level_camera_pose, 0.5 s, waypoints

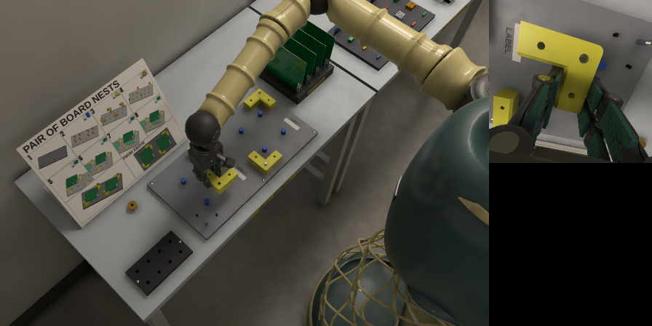R -100 1233 683, 0 100 0, -71 0 -70, 29. Base. Camera 1317, 0 86 50, 100 0 0
R475808421500600500429500430029 B500500500

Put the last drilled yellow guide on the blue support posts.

R467810400500600500431500427021
